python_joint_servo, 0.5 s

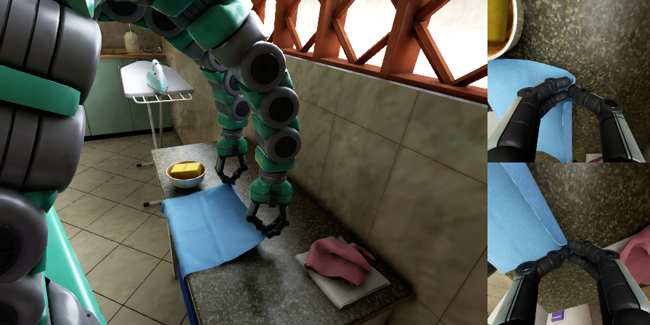R joints 5 9 -16 29 45 14 16, 517 -192 59, -1 0 -100, 74 -67 -1, 0, tips 0 -6 142, 12 6 145, -12 6 145. L joints -5 13 -15 22 29 17 161, 596 38 60, -1 1 -100, 92 -40 -1, 0, tips 0 6 143, 12 -6 145, -12 -7 145. Camera 130 -509 511, 60 64 -48, 74 -67 4
right.servo_j([0.090, 0.154, -0.281, 0.512, 0.780, 0.248, 0.288])
right.gripper.move(0.000)
right.move_thumb(0.000, -0.006, 0.142)
right.move_index(0.012, 0.006, 0.145)
right.move_middle(-0.012, 0.006, 0.145)
left.servo_j([-0.079, 0.225, -0.261, 0.392, 0.513, 0.303, 2.817])
left.gripper.move(0.000)
left.move_thumb(0.000, 0.006, 0.143)
left.move_index(0.012, -0.006, 0.145)
left.move_middle(-0.012, -0.007, 0.145)

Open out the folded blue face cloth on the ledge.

right.servo_j([0.289, 0.217, -0.336, 0.414, 0.717, 0.285, 0.398])
right.move_thumb(0.000, -0.002, 0.141)
right.move_index(0.012, 0.002, 0.143)
right.move_middle(-0.012, 0.002, 0.143)
left.servo_j([0.069, 0.310, -0.313, 0.260, 0.400, 0.370, 2.993])
left.move_thumb(0.000, 0.001, 0.141)
left.move_index(0.012, -0.002, 0.143)
left.move_middle(-0.012, -0.003, 0.143)
